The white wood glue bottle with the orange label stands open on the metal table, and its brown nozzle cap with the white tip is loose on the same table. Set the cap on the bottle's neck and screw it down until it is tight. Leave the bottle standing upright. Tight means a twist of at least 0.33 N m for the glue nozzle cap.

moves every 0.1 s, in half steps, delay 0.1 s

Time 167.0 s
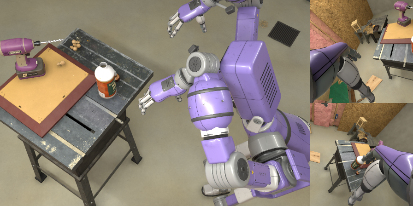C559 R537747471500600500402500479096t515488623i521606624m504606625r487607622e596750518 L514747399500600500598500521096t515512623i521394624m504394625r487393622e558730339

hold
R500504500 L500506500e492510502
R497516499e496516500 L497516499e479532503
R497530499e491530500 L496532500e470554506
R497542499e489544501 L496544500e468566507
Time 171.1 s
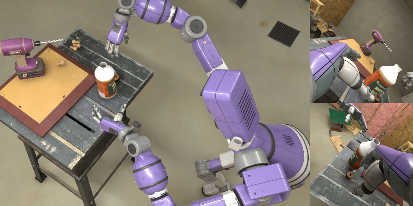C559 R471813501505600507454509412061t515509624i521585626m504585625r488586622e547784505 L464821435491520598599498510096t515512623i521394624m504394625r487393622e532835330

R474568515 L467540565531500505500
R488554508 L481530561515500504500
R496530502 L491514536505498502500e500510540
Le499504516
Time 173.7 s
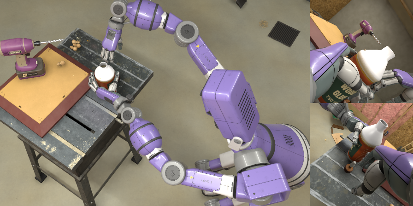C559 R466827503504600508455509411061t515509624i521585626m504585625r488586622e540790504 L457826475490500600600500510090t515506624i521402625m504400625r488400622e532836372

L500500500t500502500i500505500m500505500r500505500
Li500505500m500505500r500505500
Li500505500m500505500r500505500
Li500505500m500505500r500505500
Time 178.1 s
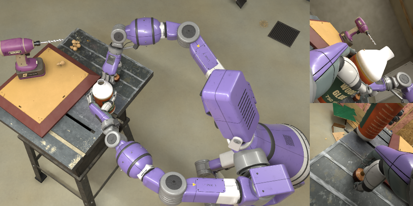C559 R465852490505600508456509411035t515522625i521572625m504571625r488572622e543798509 L458821452520500598598499480068t515498625i520415625m503415625r486414621e527815350

Rt502526492i500486496m500495498
Rt505541482i499477492m500490496
Rt505540481i499475491m500488496
Rt505540481i499472490m501485495r500498500
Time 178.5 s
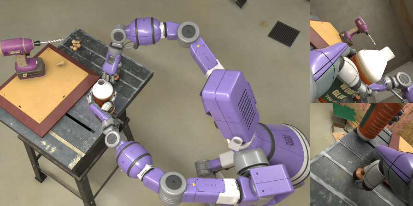C559 R465852490505600507456509411028t515527624i521570625m504569625r488567622e543798509 L458821452520500598598499480068t514498625i521415625m503415625r487413621e527815350

Ri499471490r500497500
R500500500502500499500t505538483i498472490
R500496500t504533486i498476492m501487495
R501472497t504528489i499479494m501489496
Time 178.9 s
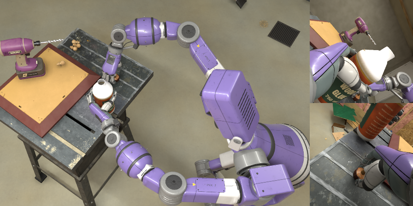C559 R465852490505600508456509411027t515528624i521571625m504569625r488564622e543797509 L458821452520500598598499480068t514498625i521415625m503415625r487413621e527815350

R500444496t503524492i500482495m501490497
R498410492t503522493i499483496m500491497
R498392487t502520494i499484496e494452474
R497380484t502519495m500492498e491446464 Lt502459497r501510500
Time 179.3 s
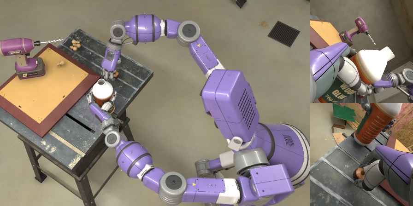C559 R465841489505600508456509411028t515527624i521571625m504569625r488564622e543794508 L458821452520500598598499480068t514498625i521415625m503415625r487413621e527815350

R497376479498498501500t501518495m501493498
R495378476496496502500t502521494
R495378471496496502500t502523493i500484496e467466447
R493384463496496502500t502526491i500483495m501492497e458474436
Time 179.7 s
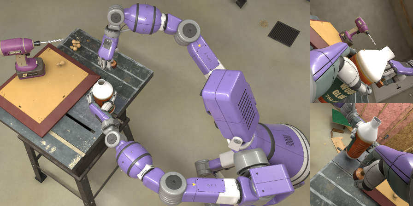C559 R464816486504600507457508410028t515525624i521570625m504568625r488564622e540783500 L458821452520500598598499480068t514497625i521415625m504415625r487413622e527815351

R490388453496494502500t502527491i499482495e445476416
R487406433496494502500e444478405
R485430414496496502500e448484403 Lt503459497r501509499
R483464406496496500500t503527491e472490438
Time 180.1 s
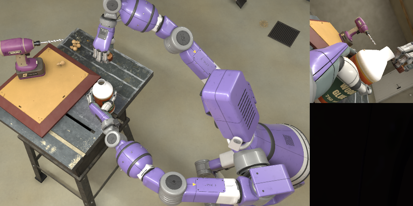C559 R462794476502600504460504408028t515526624i521570626m504568625r488564622e530778484 L458821452520500598598500480068t514497625i521415625m504415625r487413622e527815350

R482490404497496499500e491496473
R484506417498496501500e502500499
R486512427497496504500t503526491
R490512447
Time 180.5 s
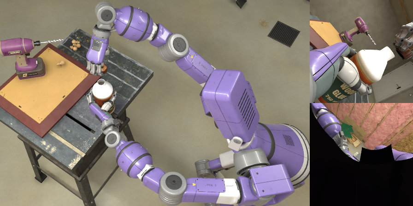C559 R459790457502600502463502407028t515526624i521570626m504568625r488564622e526777476 L458821452520500598598500480068t514497625i521415625m504415625r487413622e527815350

R495512467
R499508485
hold
R500498500498500501500 Lt504460497
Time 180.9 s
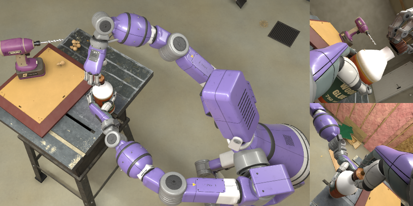C559 R457792449501600501464501407028t515526624i521570626m504568625r488564622e527777477 L458821452520500598598499480068t514497625i521415625m504415625r487413622e527815350

Rt504525492
hold
hold
R503504501496500500500
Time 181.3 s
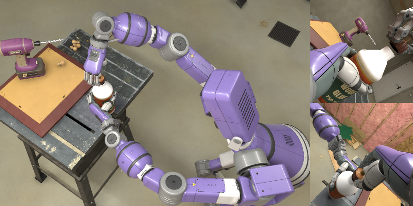C559 R457792449500600500464500407028t516526624i521570626m504568625r488564622e527777477 L458821452520500598598499480068t516497625i521415625m504415625r487414622e527815350

R504508503491500500500t502524492i499483495
R504508505491500500500
R504508503493500499500
R503508501
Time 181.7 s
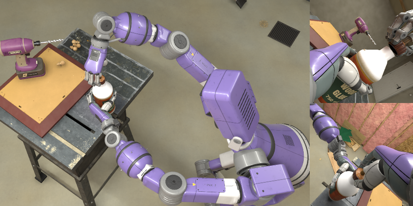C559 R458793449500600496464496407028t516526624i521570626m504568625r488564622e527779481 L458821452520500598598499480068t516497625i521415625m504415625r487414622e527815350

R503510501
R502510499
R500510500
R500510500
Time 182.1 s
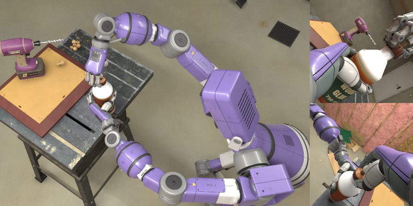C559 R458795449501600494464495407028t516526624i521570626m504568625r488564622e528780483 L458821452520500598598499480068t516497625i521415625m504415625r487414622e527815350

R500512500t502525492i499482495 Lt501460497i499529496r501510499
R500498500 L500498500
hold
hold
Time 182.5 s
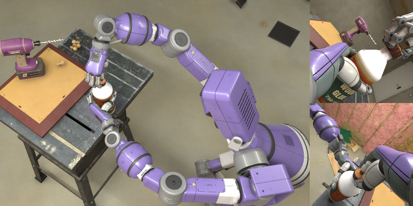C559 R458796449501600494464495407028t516526624i521570626m504568624r488564622e528780484 L458821452520500598598499480068t515497625i520415625m503415625r487414622e527815351

hold
hold
hold
R500498500499500498500
R498494501498500496500
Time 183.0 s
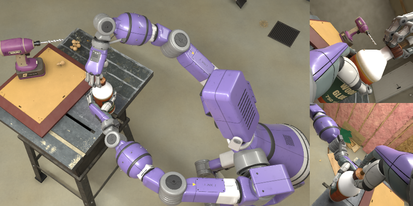C559 R458795449501600494464495407028t516526624i521570626m504568625r488564622e528780483 L458821452520500598598499480068t515497625i520415625m503415625r487414622e527815351

R498492501498500492500
R498494501497500490500
R497500499498500492500 L502498499
R499506498
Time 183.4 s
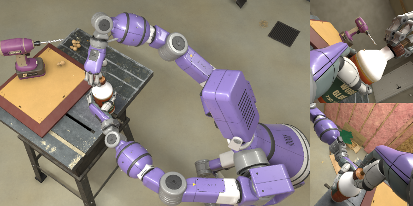C559 R458794449506600493464495407028t516526624i521570626m504568625r488564622e525780478 L458821452520500598598499480068t515497625i520415625m503415625r487414622e527815351

R500508500
R501508502
R500508500
R502508499e500510513
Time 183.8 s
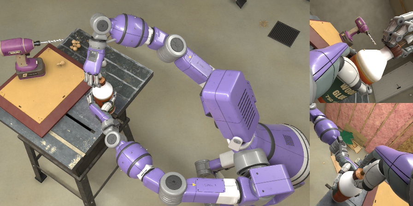C559 R457796449507599493464496407028t516526624i521570626m504568625r488564622e525781478 L458821452520500598598500480068t515497625i520415625m503415625r487414622e527815350

R502508499
R501510502
R500508500
R500504500
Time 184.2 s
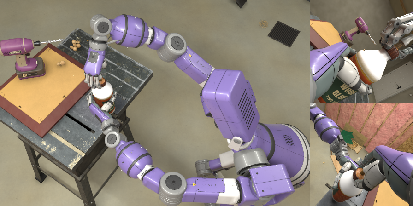C559 R457798449507599493464496407028t516526624i521570626m504568625r488564622e525782480 L458821452520500598598499480068t515497625i520415625m503415625r487414622e527815350

hold
Lt501461497i501529496r501510500
hold
R502502499500510500500t503535486i499476491m501490497 L500496500500496500500
R502502499500534500500t504541481i499472489m501488496 L501496502500486500500
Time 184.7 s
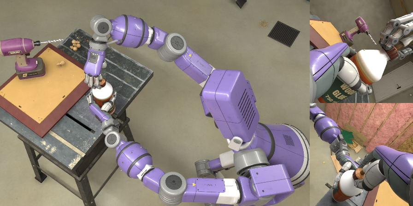C559 R457798449507599493464496407028t516526624i521570626m504568625r488564622e525783481 L458821452520500598598499480068t515497625i520415625m503415625r487414622e527815351

R504502503502562499500t505542480i498470488m500485495r500499500 L504496503500474500500
R504500503502588499500t506542480m500485495r500498500 L506496504499464503500
R504500500500604500500t507542480 L505496502497460504500
R504502498500608500500 L503496496499456503500e515606517
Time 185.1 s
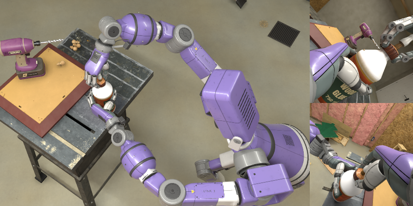C559 R458798449505600492430498428027t514526624i518569625m503568625r488563622e534781492 L458821452504501600600499496068t515497625i520415625m503415626r487414622e528825346

R503502496500610500500 L501496497501454502500e516578528
R502500495500612500500 L502494499501454502500e510546535
R503500496500610500500 L503494501501454502500e504518536
R503500496502612499500e487458437 L504494503501454502500e499496538
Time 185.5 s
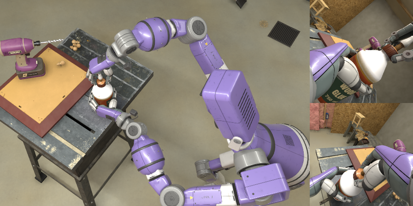C559 R458799449498600491400498497027t516526624i517569625m503567625r488562622e544771493 L457822451473502596596499527068t513498625i521415625m503415626r487414622e530841351

R501500497502604499500e459488440 L504496503501458502500e496480538
R500502496500588500500t503543479e449504447 L501496502501464502500e494472534
R501502497500562500500 L501496502499474503500e495474527
R501502497502530499500 Lt503460498r500509499
